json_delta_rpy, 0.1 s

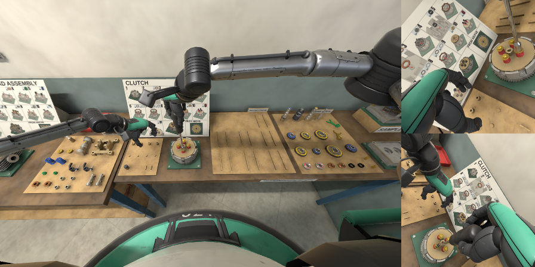R 403 59 274, -1 -1 -100, 82 57 -1, 23, tips 15 28 124, 21 65 125, 4 67 125, -12 62 122, -28 64 110. L 446 216 114, -2 0 -100, -80 60 1, 60, tips 15 -9 124, 23 -84 126, 6 -84 125, -10 -41 66, -21 -39 59. Base. Head -3 51. Camera 79 -5 595, 62 -3 -78, -5 -100 0

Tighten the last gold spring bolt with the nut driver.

{"right": {"position": {"x": 0.5, "y": -0.1, "z": 0.4}, "rotation": {"roll": 0.1, "pitch": -0.2, "yaw": -11.7}, "grip": 0.09, "thumb": {"thumb_x": 0.4, "thumb_y": 1.1, "thumb_z": -0.5}, "middle": {"middle_x": 0.1, "middle_y": -1.0, "middle_z": 0.0}, "ring": {"ring_x": 0.0, "ring_y": -1.1, "ring_z": 0.0}, "little": {"little_x": 0.4, "little_y": -1.2, "little_z": 0.0}}}
